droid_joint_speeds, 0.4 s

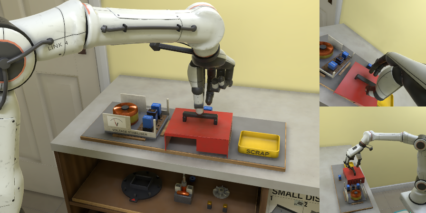R joints 41 7 94 11 61 -66, 567 -306 990, -1 0 -100, 100 -5 -1, 46, tips 21 33 176, 33 100 178, 9 100 177, -14 57 93, -30 56 85. Torso joints 356. Camera -299 -429 1462, 84 24 -48, 25 -97 -4

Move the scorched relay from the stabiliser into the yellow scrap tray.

[0.00, 0.00, 0.00, 0.00, 0.00, 0.00, 0.53, 0.000, -0.068, 0.008, -0.012, 0.073, 0.008, -0.003, -0.075, -0.070, 0.000, 0.000, 0.000, 0.000, 0.000, 0.000, 0.000]
